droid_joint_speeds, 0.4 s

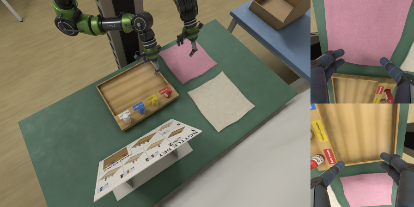R joints -47 -22 127 -29 -78 -132, 308 -53 127, -2 0 -100, -100 4 2, 76, tips 0 -47 145, 12 46 147, -12 46 147. L joints -17 -34 133 -13 -63 -158, 308 172 127, -1 -1 -100, 100 4 -1, 75, tips 0 47 145, 12 -45 147, -12 -46 147. Torso joints 722. Base. Camera 748 -320 844, -32 22 -92, 54 84 1

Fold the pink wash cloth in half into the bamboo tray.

[0.01, -0.01, 0.00, 0.00, 0.01, 0.00, 0.40, 0.000, 0.000, 0.000, 0.000, 0.000, 0.000, 0.000, 0.000, 0.000, -0.01, 0.00, 0.00, -0.01, 0.00, 0.01, 0.40, 0.000, 0.000, 0.000, 0.000, 0.000, 0.000, 0.000, 0.000, 0.000, 0.000, 0.001, 0.258, -0.010]
